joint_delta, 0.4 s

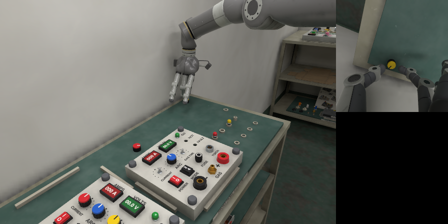R joints 24 88 6 22 -26 82 -157, 780 -275 63, 3 7 -100, -36 93 5, 33, tips 0 -30 176, 30 124 157, 0 27 178, -30 125 157. Torso joints 942. Base. Camera 179 510 501, 60 -65 -48, -75 -66 -5

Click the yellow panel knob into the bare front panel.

R496542497443497518492494t500503499i500499501m500496500r500499501 B500500500
